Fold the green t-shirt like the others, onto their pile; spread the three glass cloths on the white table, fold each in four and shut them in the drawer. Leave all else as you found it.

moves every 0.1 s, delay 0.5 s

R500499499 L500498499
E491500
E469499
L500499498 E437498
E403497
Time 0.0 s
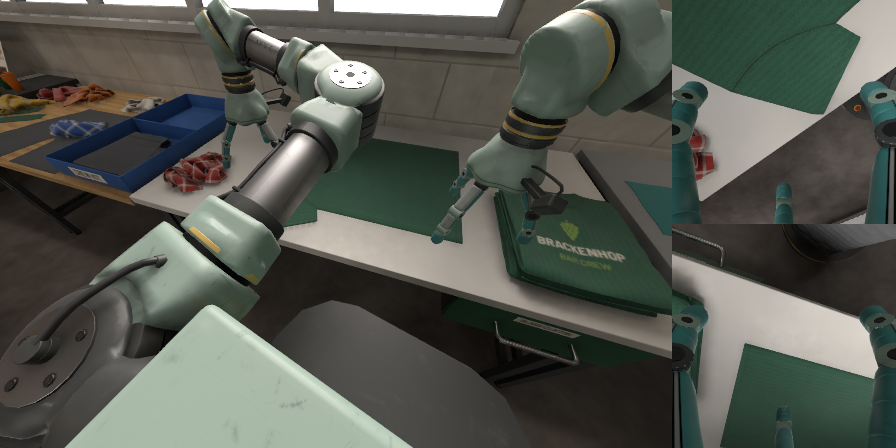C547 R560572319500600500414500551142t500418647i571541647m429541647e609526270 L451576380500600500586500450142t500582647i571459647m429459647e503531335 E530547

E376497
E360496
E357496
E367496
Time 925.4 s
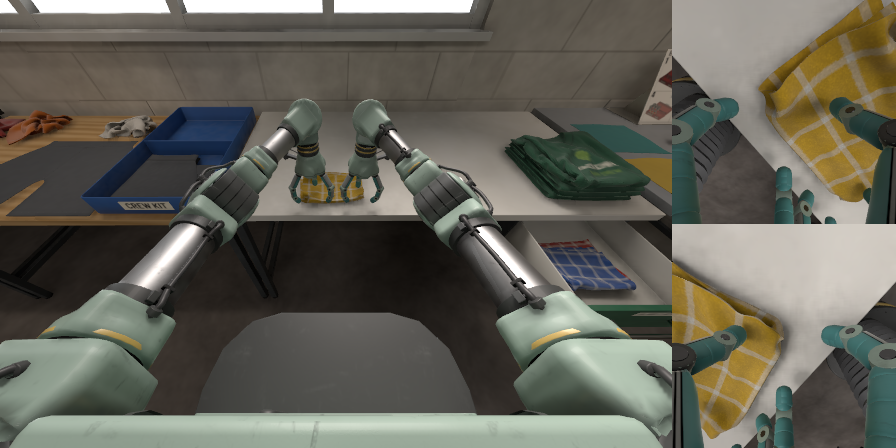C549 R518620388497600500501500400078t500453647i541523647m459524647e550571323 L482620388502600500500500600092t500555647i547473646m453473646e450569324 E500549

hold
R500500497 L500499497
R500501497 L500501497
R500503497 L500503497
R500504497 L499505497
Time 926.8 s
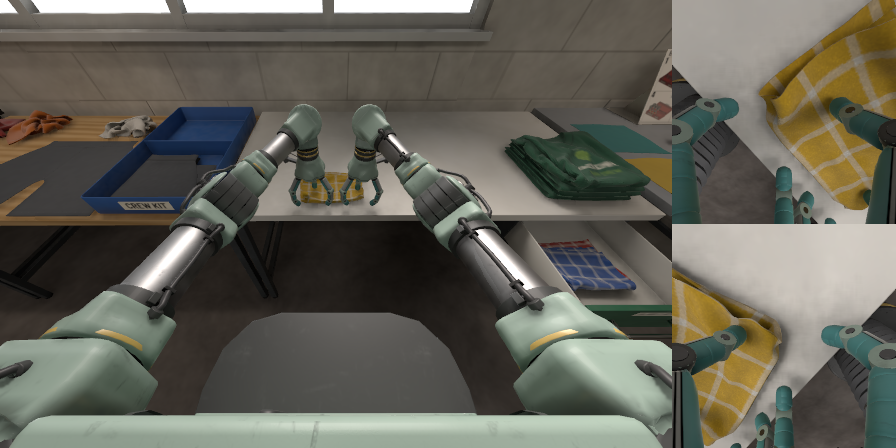C549 R518623387497600500501500400078t500453647i541523647m459524647e550573323 L481623387502600500500500600092t500555647i547473646m453473646e449571323 E500549

hold
hold
hold
hold
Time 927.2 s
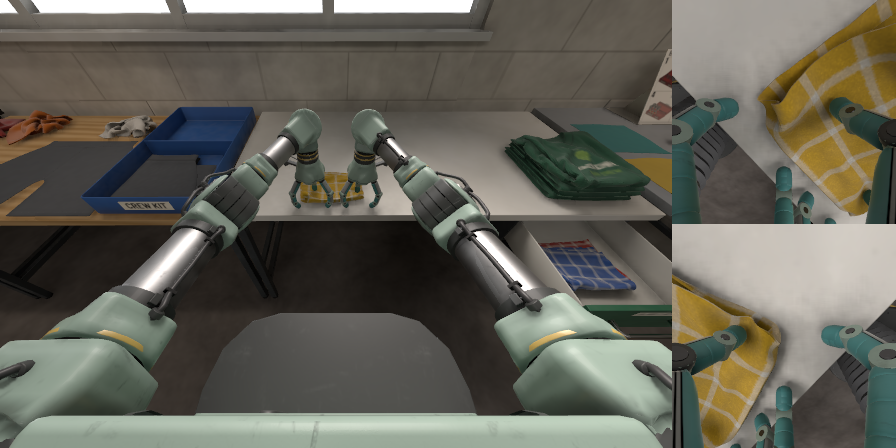C549 R518626387497600500501500400078t500453647i541523647m459524647e550574323 L481626387502600500500500600092t500555647i547473646m453473646e449572323 E500549

hold
Rt500505500i496497500m504497500 Lt500495500i496503500m505503500
R500500498 L500499498
Rt500505500i496498500m504497500 Lt500495500i495503500
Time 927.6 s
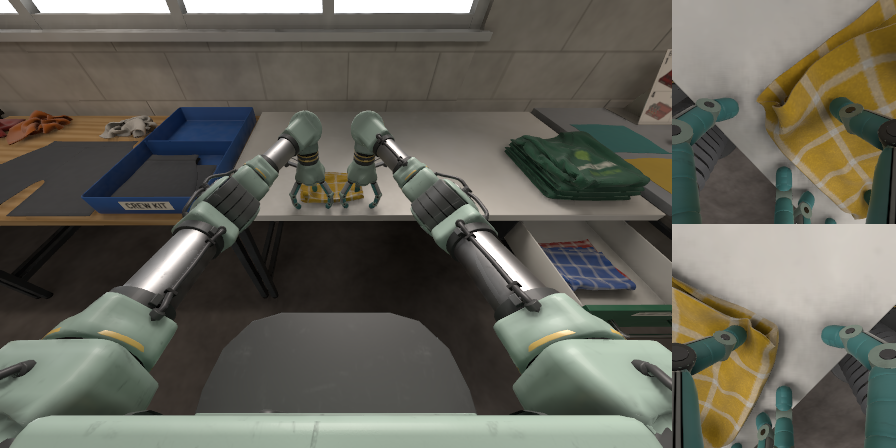C549 R518626387497600501501501400078t500453647i541523647m459524647e550574323 L481626387502600501500499600092t500555647i547473646m453473646e449573323 E500549

Rt500505500i495498500m505498500 L500499498t500495500i495503500m505503500
R500499498t500505500i495498500m505498500 L500499498t500495500
Rt500505500i496497500m505498500 L500499499t500495500i496503500m504503500
R500500498t500505500i496497500m505497500 Lt500495500i496502500m504502500
R500500498t500505500i496497500m505497500 Lt500495500i496502500m504502500
R500500498t500505500i495498500m505497500 L499499498t500495500i496502500m504502500
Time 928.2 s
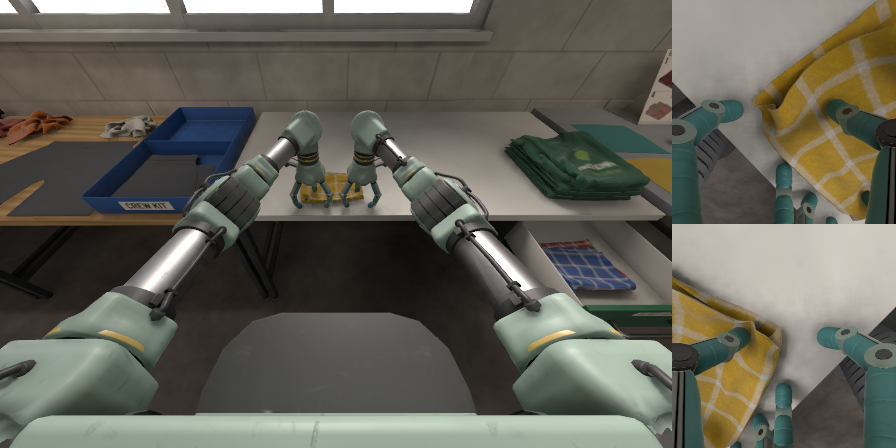C549 R518626388497600501501501400069t500457647i537521647m463521647e549574323 L481626388502600501499499600083t500551647i543475646m458476646e450573323 E500549

R500500498t500505500i495498500m505497500 Lt500495500i496502500m504502500
R500500498t500505500i495498500m505497500 L499499498t500495500i496502500m504502500
R500500498t500505500i496497500m505497500 L500499498t500495500i496502500m504502500
Rt500505500i496497500m505497500 L500499498t500495500i496502500m504503500
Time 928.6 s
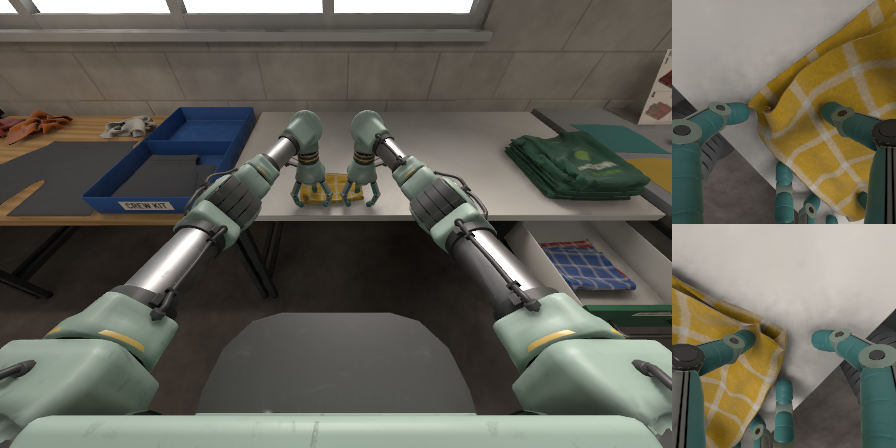C549 R518626388497600501501501400058t500462647i532518647m469518647e549574323 L481626388502600501500499600072t500546647i538478646m462478646e450572323 E500549

R500500498t500505500i496497500m505497500 L500499498t500495500i496503500m504503500
Rt500505500i496497500m505497500 Lt500495500i496503500m504503500
R500500498t500505500i495498500m505497500 L500499498t500495500i496502500m504502500
Rt500505500i495498500m505497500 Lt500495500i496502500m504502500
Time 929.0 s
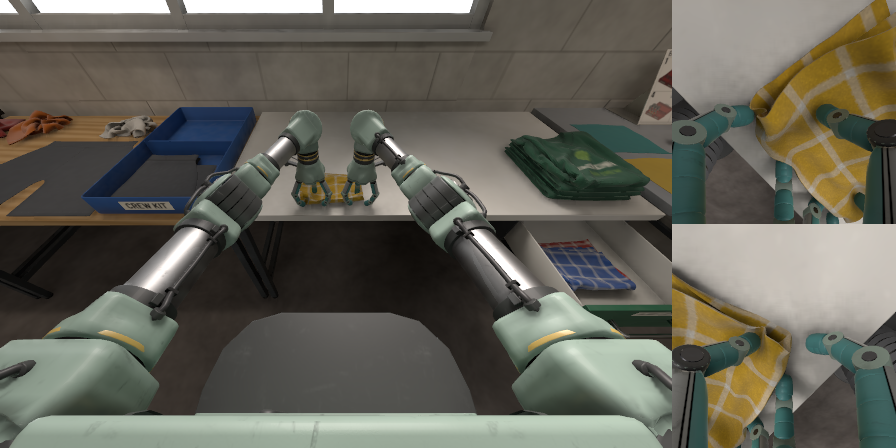C549 R518626389497600501501501400046t500467647i526516647m475515647e548573323 L481626389502600501499499600063t500541647i534480646m467481646e451572323 E500549

Rt500505500i495498500m505497500 L500499498t500495500i496502500m504502500
R500500497t500504500i496497500m505497500 Lt500495500i496502500m504502500
R500500498t500504500i496497500m505497499 L499499498t500495500i496502500m504502500
Rt500504500i495497500m505497499 Lt500495500i496502500m504502500
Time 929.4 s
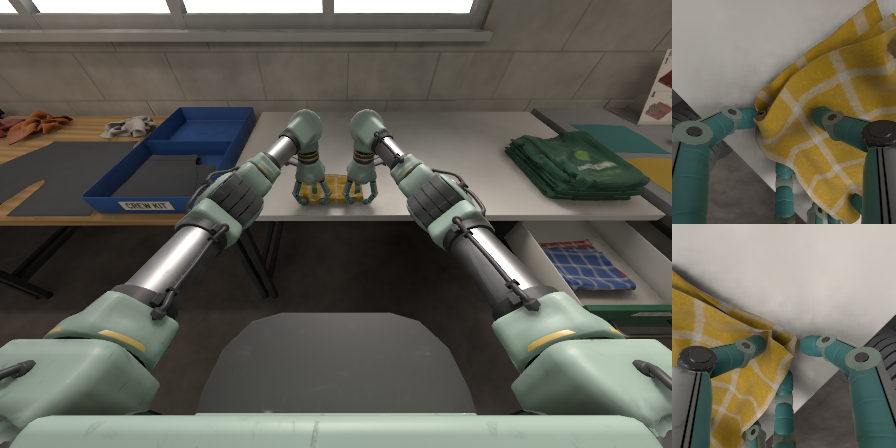C549 R518626389497600501501501400034t500473646i522512647m480512647e547572323 L481626389502600501499499600053t500536647i529483646m471484646e452571323 E500549

R500500498t500504500m505497499 L499500498t500495500i496503500m504503500
Rt500504500i495497500m505497500 Lt500495500i496503500m504503500
Rt500505500i495497500 Lt500495500i496503500m504503500
R500500497t500505500i495497499m505496499 L500500497t500495500i496503500m505503500
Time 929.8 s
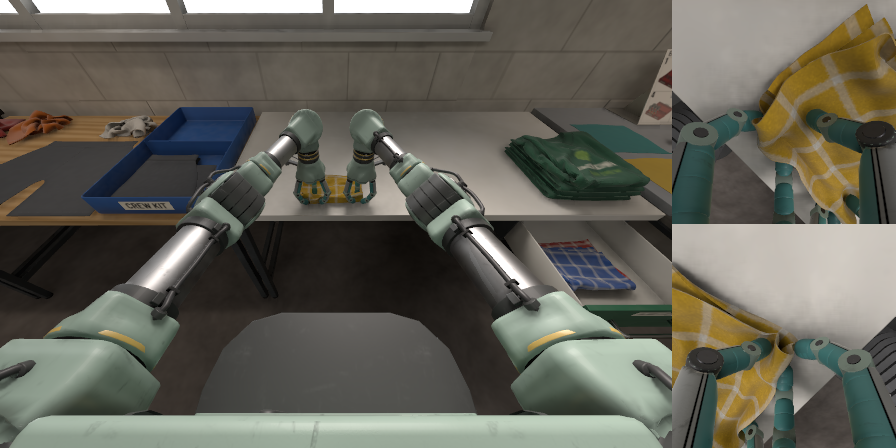C549 R518626390497600501501501400022t500478646i517510647m486509647e546571323 L481626389502600501500499600043t500531647i525485646m475486647e452570323 E500549

R500500498t500505500i494496499m506496499 L500500498t500495500i496503500m505503500
Rt500505500i495496499m506496499 Lt500494500i496503500m505503500
Rt500506500i495497500m506496499 Lt500494500i495503500m505503500
R501501497t500501499i494496499m507495498 L499500497t500494500i495502500m506503500
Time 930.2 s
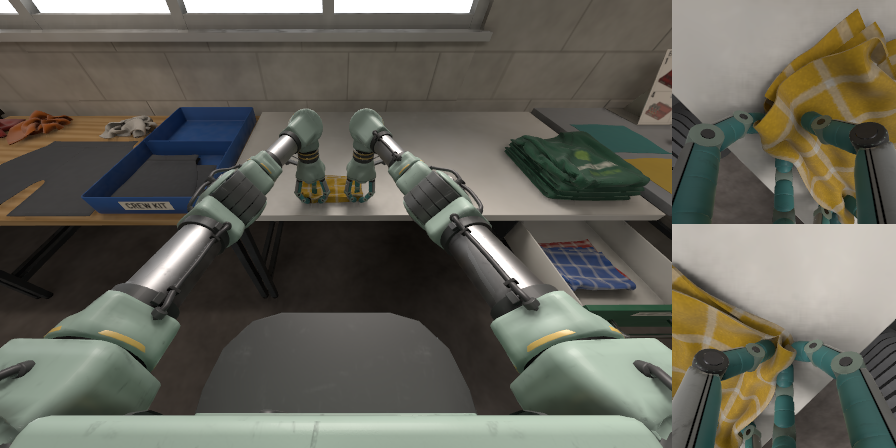C549 R517626390497600501501501400013t500482647i512507647m490507647e545570324 L481626390502600501500499600033t500526647i520488647m479488647e453570324 E500549

R501501497t500506497i492495496m508494495 L499500497t500494499i495503499m506504499
Rt500517491i480488486m521487485 L499500498t500499500i495503500m507504499
Rt500526485i470483474m531482473 Lt500500499i495503499m507505498
R501501497t500528483i467481471m534480469 Li494504499m503502498
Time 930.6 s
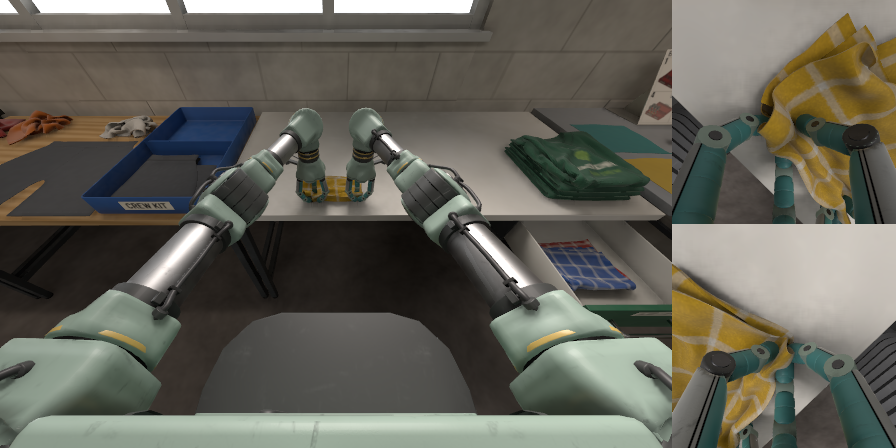C549 R517626391497600501501501400006t500486647i508505648m493505648e544569324 L481626391502600501499499600022t500521647i516491647m484491647e454569324 E500549

Ri467481471 L499500498i493504498
Li493504499
L499500498i494504499
Li494504499m502501499
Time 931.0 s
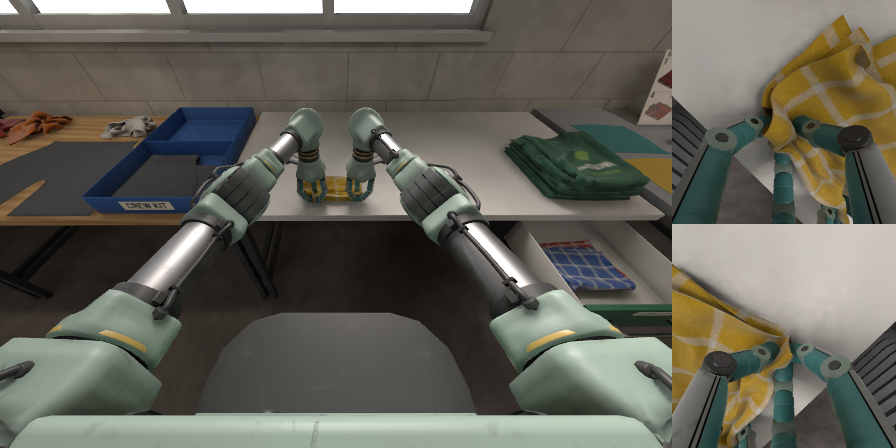C549 R517626391497600500501501400003t500487647i507504648m493504648e543568324 L482626391502600501500499600016t500518647i513492648m487492648e455568324 E500549

Lt500494498i492505495m508505496
Lt500485493i481511486m520512488
Lt500476487i472516475m529517478
Lt500476486i470517473m531517475
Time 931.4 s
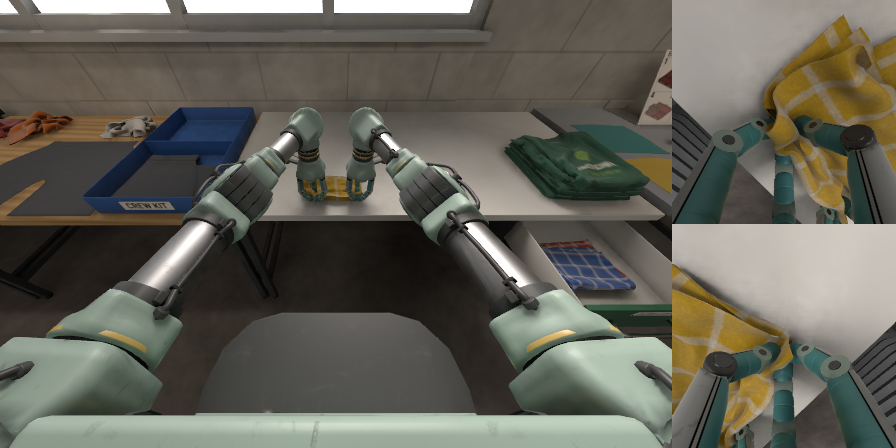C549 R517626391497600500501500400003t500488647i507504648m493503648e543568324 L481626391502600501500499600013t500519647i509495648m487493647e457567324 E500549

hold
hold
R501499496 L499497496
R501496497501500500500 L499495496501500500500m530517476
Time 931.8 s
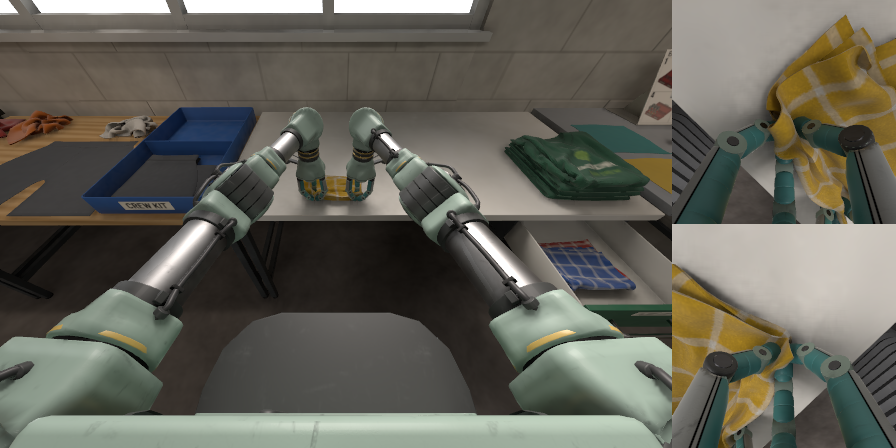C549 R517626391497600500501500400003t500488647i507504648m493503648e543568324 L481626392502600501499500600007t500516646i506497646m489494646e457566324 E500549

R501492497503500500500 L499491497503500500500
R501488497504500500500 L500487497504500500500
R501485497504500500500 L500484497504500500500
R500484497504500500500 L500483497504500500500
R501483498504501500500 L499483497504499499500
R501484498504500500500 L499484497504500499500
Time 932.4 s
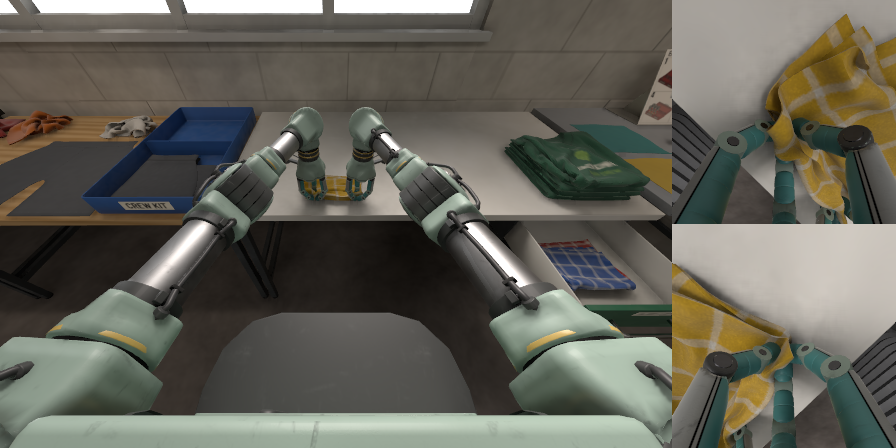C549 R517626391497600501501501400003t500488647i507504648m493503648e543568324 L481626391502600501500499600006t500515645i505497646m490495646e457567324 E500549

R500484498504500501500 L499484497504500499500
R500484498504500501500 L499484498504500500500
R500484499504500500500 L500484498504500500500
R500484499504500500500 L500484498504500500500
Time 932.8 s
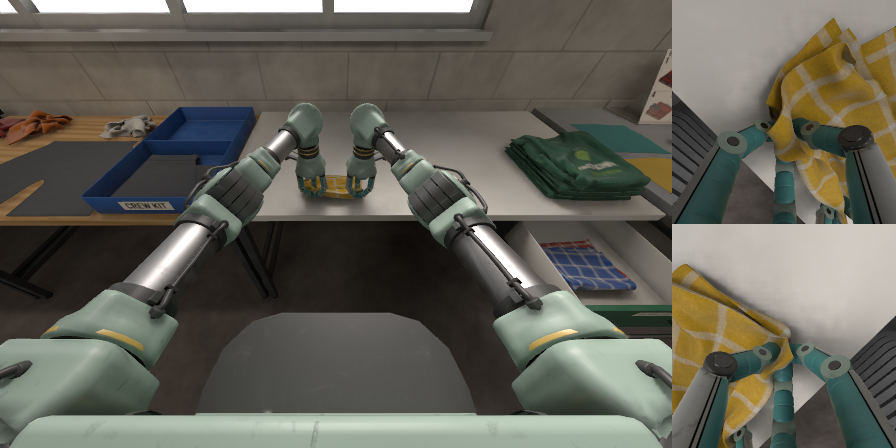C549 R517622391497600505501505400003t500488647i507504648m493503648e548570323 L481622391502600505500495600006t500515645i505497646m490495646e452569324 E500549

R501486499503500500500 L499486498
R501488498503500500500 L499489498502500500500
hold
L500495498501500500500
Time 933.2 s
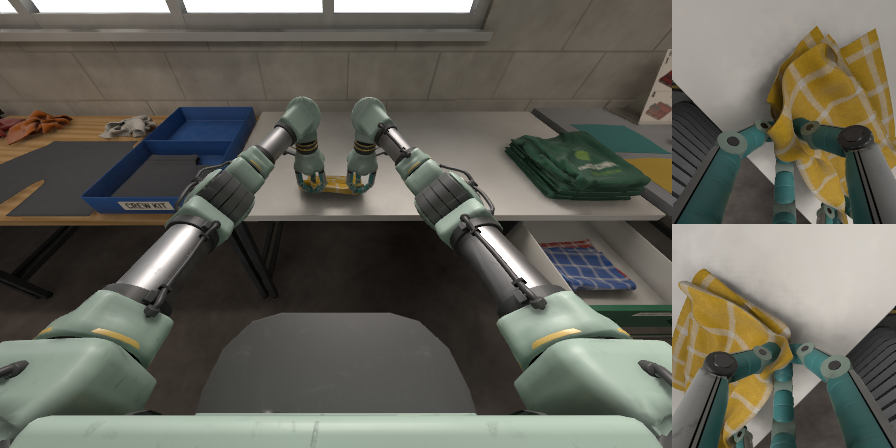C549 R518617392496599509501509400003t500488647i507504648m493503648e551571323 L481617392503600509499491600006t500515645i505497646m490495646e447570324 E500549

hold
hold
hold
R500498498
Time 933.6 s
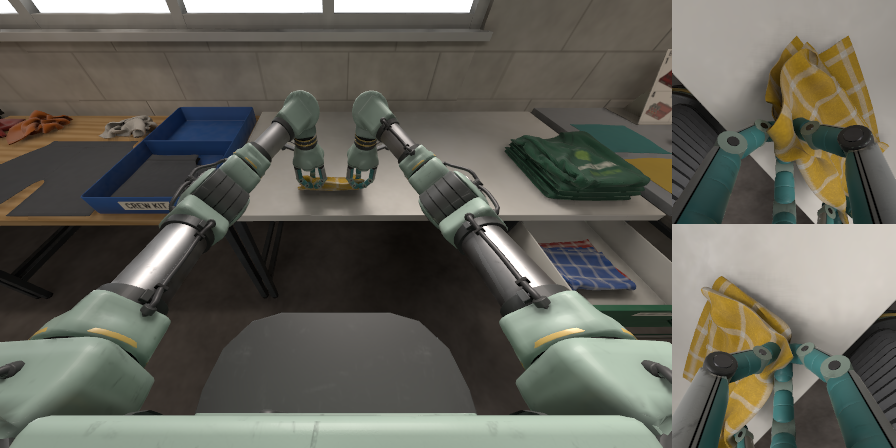C549 R518613392496599513501513401003t500487647i507504648m493503648e553570324 L481613392503599513499487599006t500515645i505497646m490495646e445569324 E500549

hold
R500496498 L500497498501500500500
R500493498501500500500 L500494498502500500500
R500489498502500500500 L500490498503500500500
R500486499504501500500 L499486499503500500500
R500484499504500500500 L499484499504500500500
R500484500504500500500 L500483500504500500500
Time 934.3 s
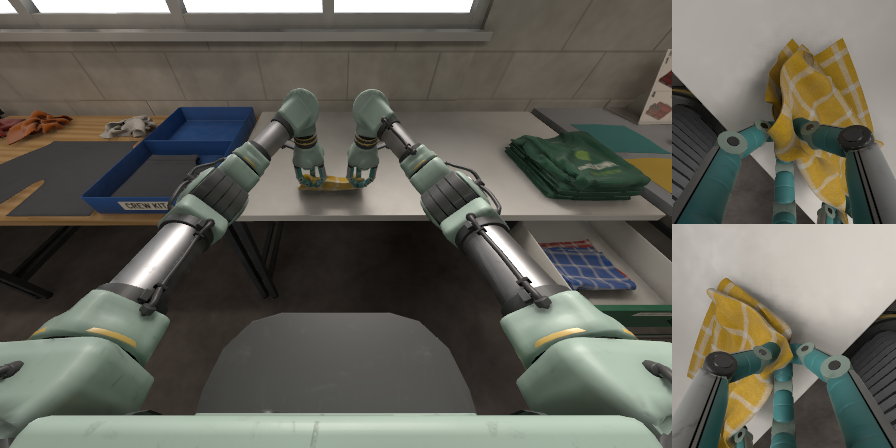C549 R518613392496599514501514401003t500487647i507504648m493503648e553570324 L481612392503599514499486599006t500515645i505497646m490495646e445569324 E500549

R501483500504500500500 L500483500504500500500
R501483500504500500500 L500483500504500500500
R501483500504500500500 L500482500504500500500
R500483499504500500500 L500483499505500500500
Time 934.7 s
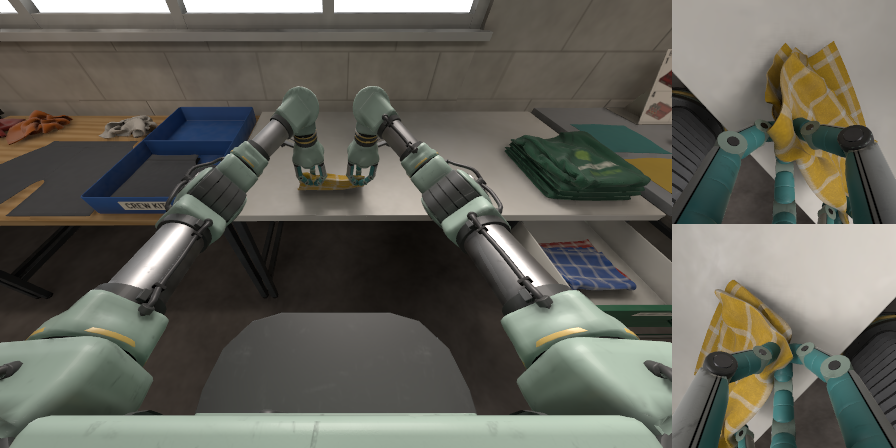C549 R517610393496599516501516401003t500487647i507504648m493503648e554570324 L481610392503599516499484599006t500515645i505497646m490495646e444569324 E500549

R500483499505500500500 L500483499505500500500
R500483499505500500500 L499484500504499500500
R500485500 L499485500503500500500
R500488500503500500500 L500487500503500500500
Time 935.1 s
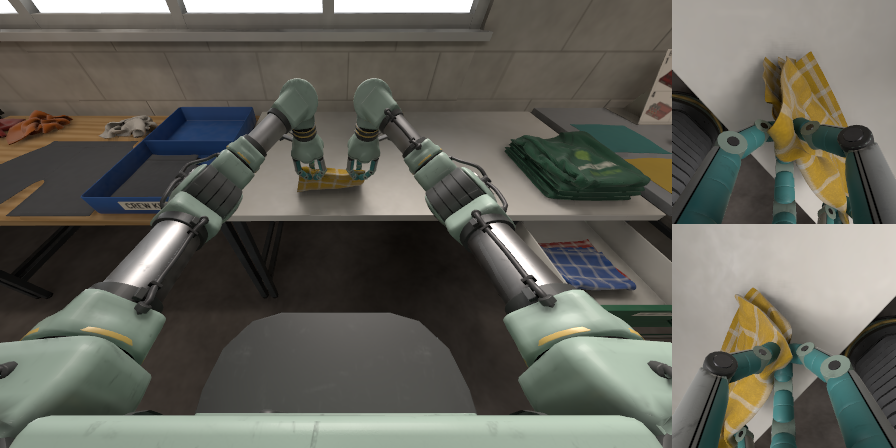C549 R517605393496598520501520402003t500487647i507504648m493503648e556569324 L481605393503598520499480598006t500515645i505497646m490495646e442567324 E500549

R500492499 L500491499
R500495498
hold
hold
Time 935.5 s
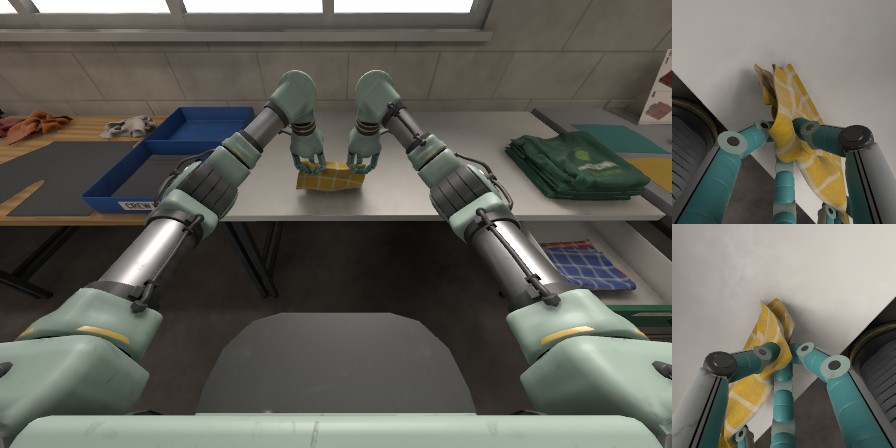C549 R517600394496597525501525403003t500487647i507504647m493503648e557567324 L481601394503597525499475597006t500515645i505497646m490495646e441566324 E500549

hold
hold
hold
R500499499
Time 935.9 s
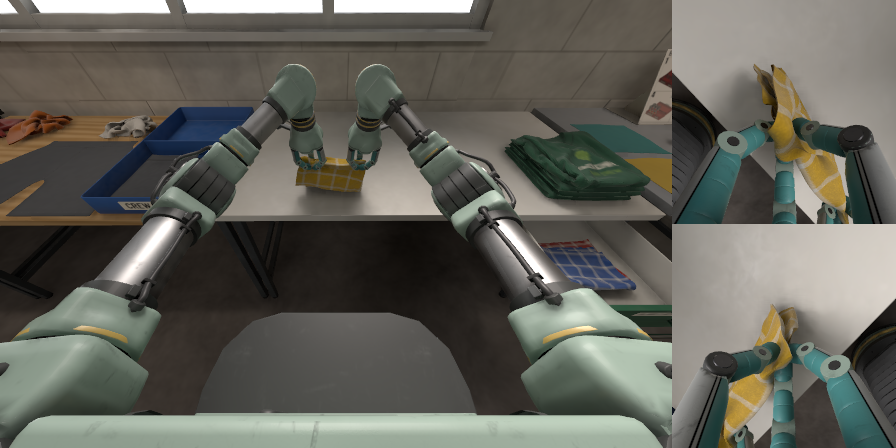C549 R517598395496596527501527404003t500487647i507504647m493503648e558566324 L481598394503596528499472596006t500515645i505497646m490495646e440565324 E500549

hold
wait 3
R501496497 L500496498
R501493497501501500500 L500493498502500500500
R501488497503501500500 L500489497503500500500
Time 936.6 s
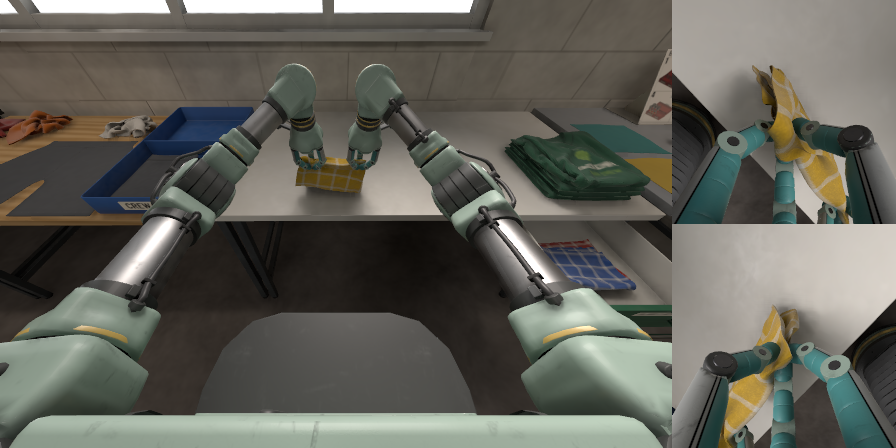C549 R517598395496596527501527404003t500487647i507504647m493503648e558566324 L481598394503596528499472596006t500515645i505497646m490495646e440565324 E500549

R500485496504500500500 L500486496504500500500
R500483495505500501500 L500483495504500500500
R500483494505500501500 L500482495504499500500
R500483494505500500500 L500483494505499500500
R500483493505500500500 L500483493505500500500
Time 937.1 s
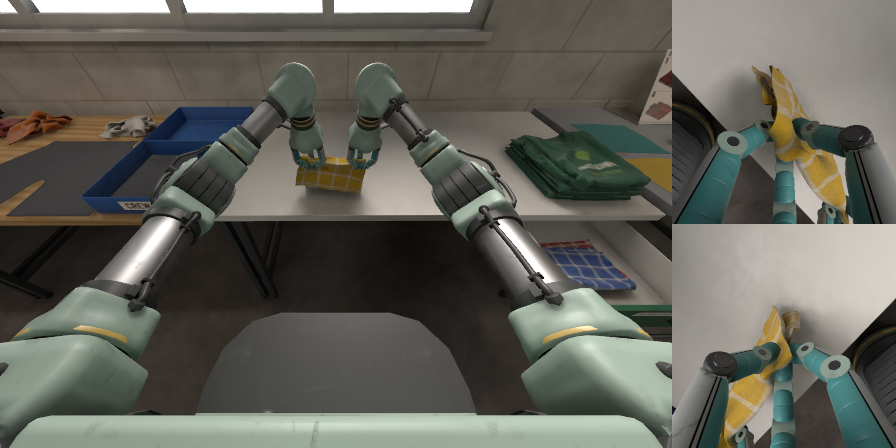C549 R517596395496596528500528404003t500487647i507504647m493503648e558566324 L481596394503596529499471596006t500515645i505497646m490495646e440564324 E500549

R500483492505500500500 L500483492505500500500
R501484491505500500500 L500483491505500500500
R500484490504500500500 L500484490505500500500
R500485489504500500500 L500486489504500500500
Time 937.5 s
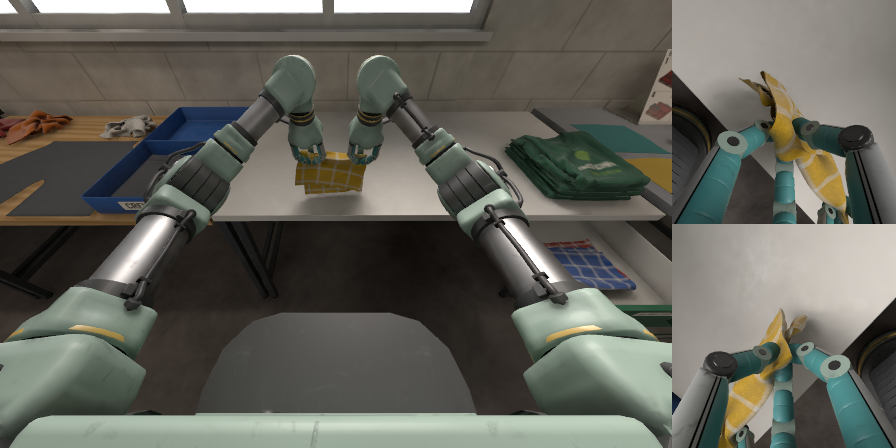C549 R517592394496594533500533406003t500487647i507504647m493503648e560566324 L481592394502594533499467595006t500515645i505497646m490495646e438563324 E500549

R500486488504500500500 L500487488504500500500
R501488487504500500500 L500488487504500500500
R500491487503500500500 L500490488
R500493489502500500500 L500492489502500500500
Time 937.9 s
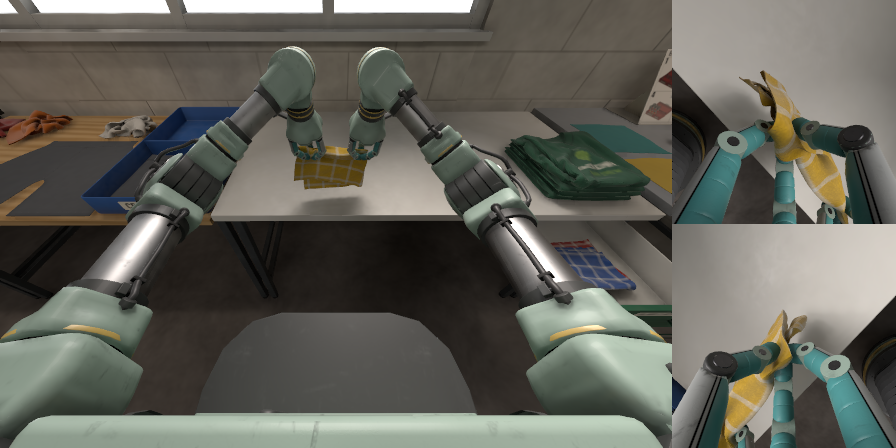C549 R517587392496592538500538408003t500487647i507504647m493503648e563565324 L481587392502592538499462592006t500515645i505497646m490495646e435562324 E500549

R500495492
L499497495501500500500
hold
hold
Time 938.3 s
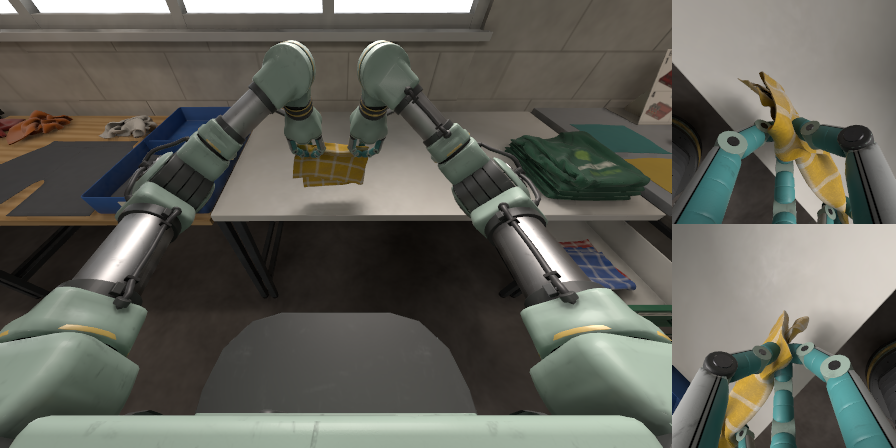C549 R517583389496590542500542409003t500487647i507503647m493503648e566564324 L481583389502591542499458591006t500515645i505497646m490495646e432561324 E500549

hold
hold
B500497500
B500490500
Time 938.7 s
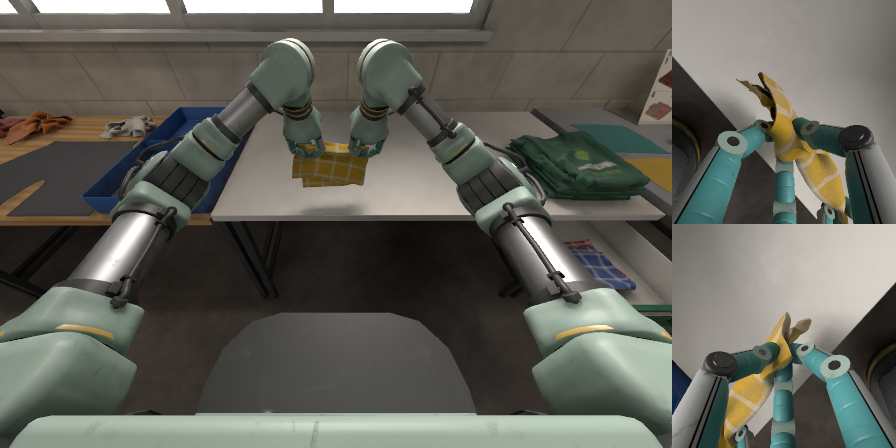C549 R517582387496590543500543410003t500487647i507503647m493503648e568564324 L481582387502590544499456590006t500515645i505497646m490495646e430561324 E500549

B500482500
B500473501
B500465501
B500458500
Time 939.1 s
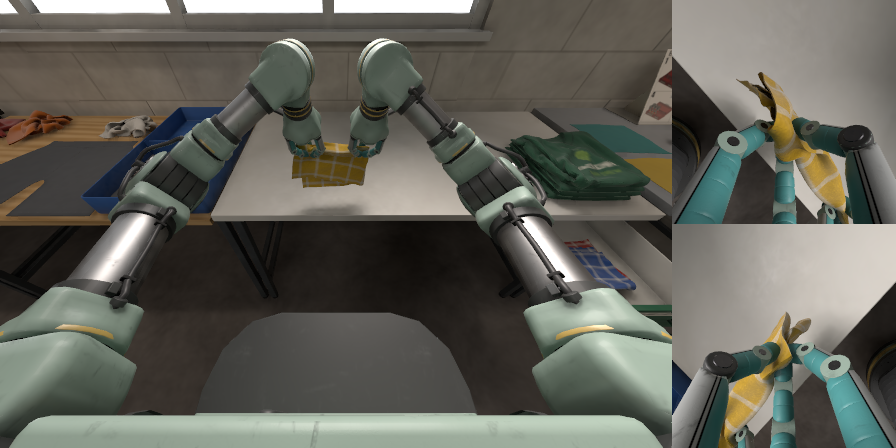C549 R517582387496590543500543410003t500487647i507503647m493503648e568564324 L481582387502590544499456590006t500515645i505497646m490495646e429561324 E500549

B500452500
B501446501
B501441501
B500436501
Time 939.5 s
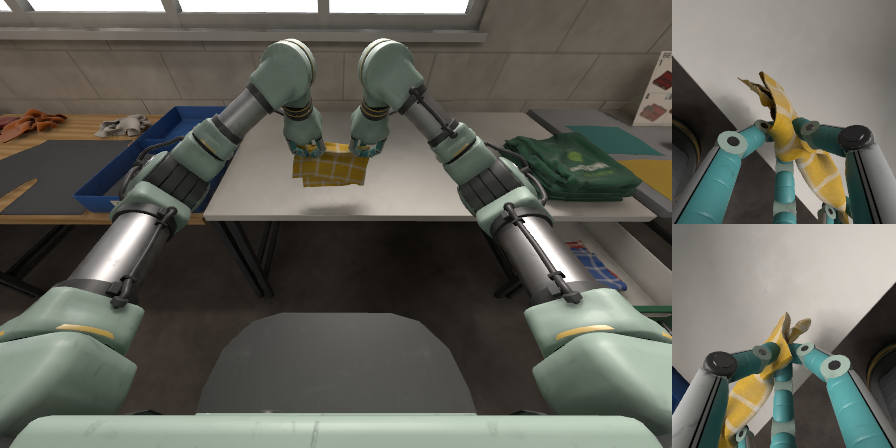C549 R518582387496590543500543410003t500487647i507503647m493503648e568564324 L482582387503590544499456590006t500515645i505497646m490495646e429561324 E500549

B500433501
B500431501
B500429500
B500428501
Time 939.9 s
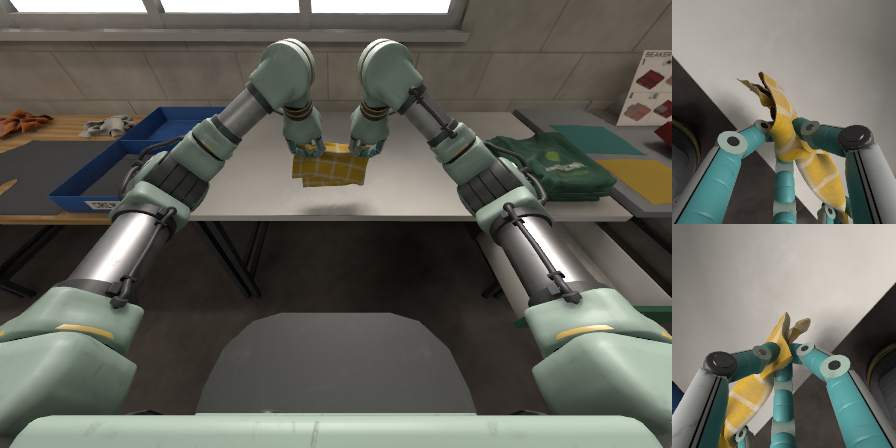C549 R518582387496590543500543410003t500487647i507503647m493503648e566564324 L481582387503590544499456590006t500515645i505497646m490495646e427561324 E500549

B500429501
B500431501
B501433500
B501436501
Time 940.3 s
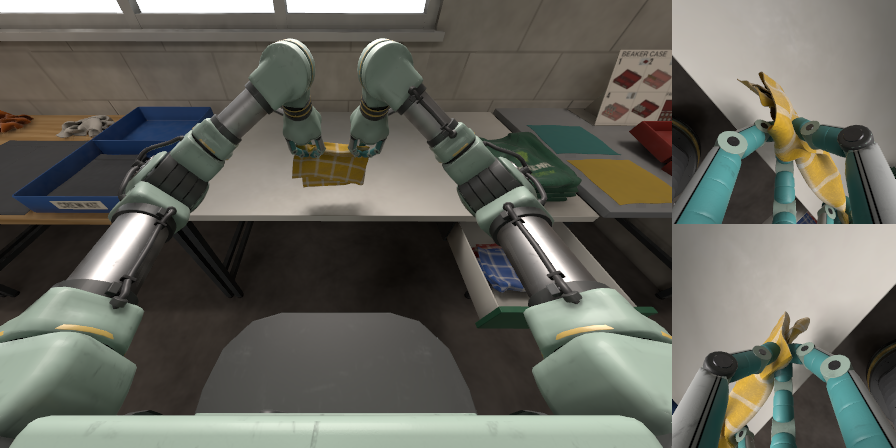C549 R518582387496590543500543410003t500487647i507503647m493503648e565564324 L481582387502590544499456590006t500515645i505497646m490495646e426561324 E500549

B500440501
B500446501
B500452500
B500458500
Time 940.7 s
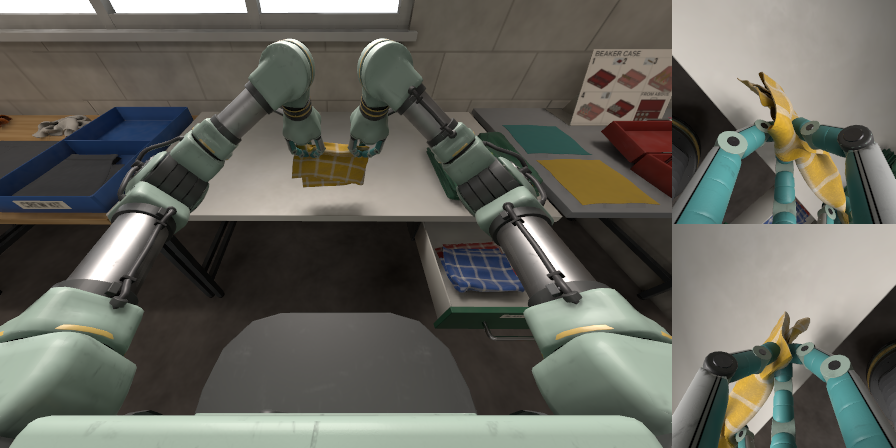C549 R517582387496590543500543410003t500487647i507503647m493503648e568564324 L481582387502590544499456590006t500515645i505497646m490495646e429561324 E500549

B500465500
B500473501
B500481501
B500489500
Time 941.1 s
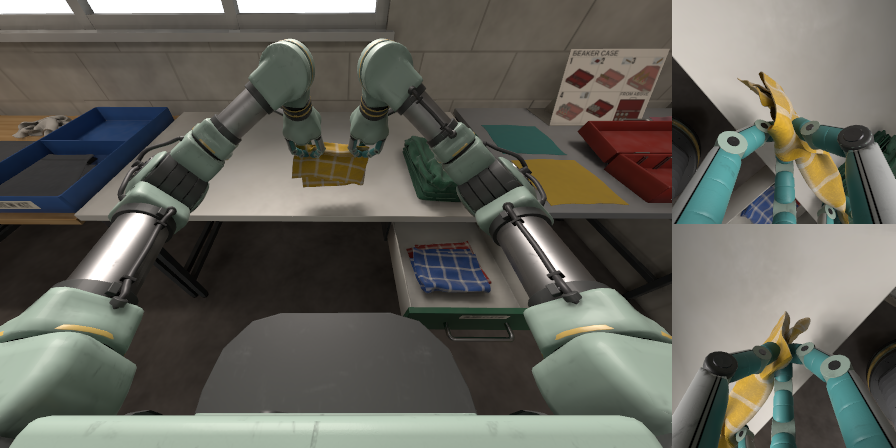C549 R517582387496590543500543410003t500487647i507503647m493503648e565564324 L481582387502590544499456590006t500515645i505497646m490495646e426561324 E500549

hold
hold
hold
hold
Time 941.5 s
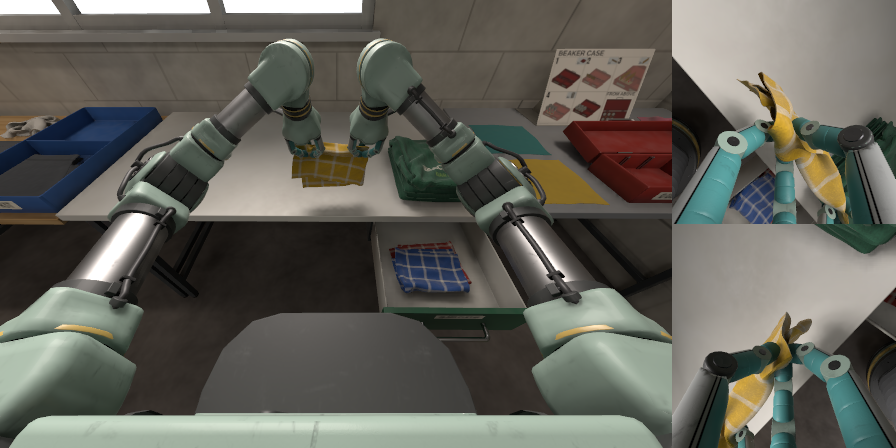C549 R517582387496590543500543410003t500487647i507503647m493503648e566564324 L481582387502590544499456590006t500515645i505497646m490495646e427561324 E500549

hold
hold
hold
hold
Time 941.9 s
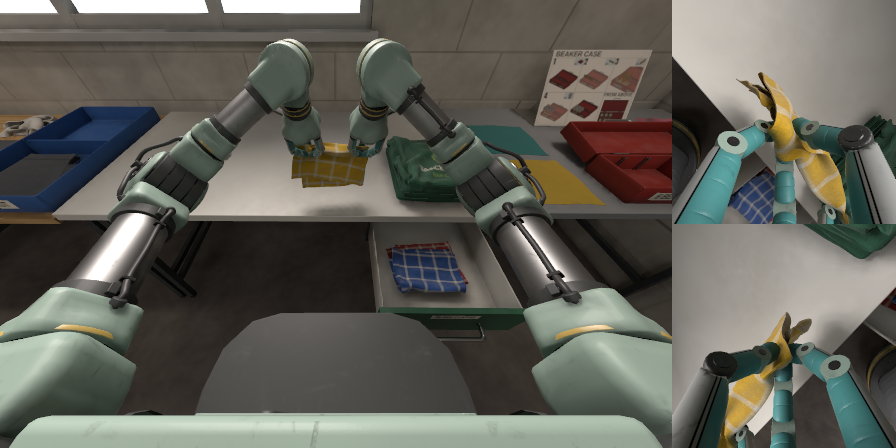C549 R517582387496590543500543410003t500487647i507503647m493503648e568564324 L481582387502590544499456590006t500515645i505497646m490495646e429561324 E500549

hold
R504498495 L503499495
R509498490 L508499491
R516499485501500500500 L516499485
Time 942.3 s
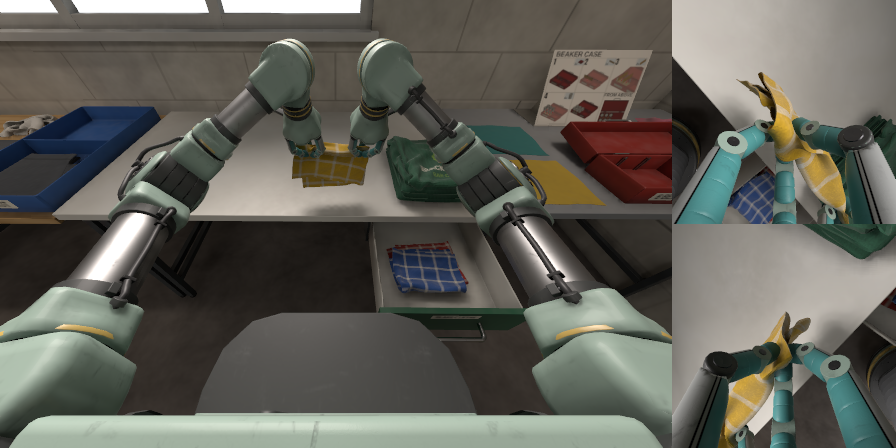C549 R517582387496590543500543410003t500487647i507503647m493503648e568564324 L481582387502590544499456590006t500515645i505497646m490495646e429561324 E500549

R521499481 L522498481501500499500
R525499479 L525498479
R526498478501500500500 L526498478501501499500
R527498478 L526498479501501499500
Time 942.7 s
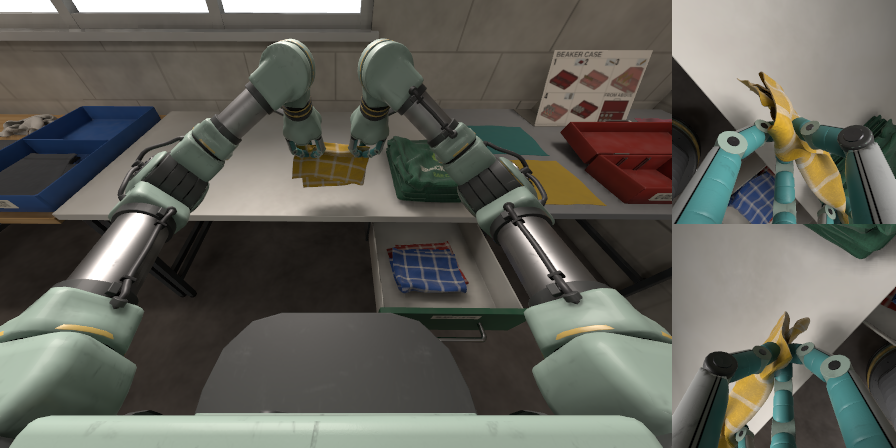C549 R518582386496590543500543410003t500487647i507503647m493503648e569564324 L482582386502590544499456590006t500515645i505497646m490495646e430561324 E500549

R527499478501501500500 L527498479501501499500
R528499479 L527498480
R528499480 L528499480501500499500
R529498481501500500500e527505487 L528498481
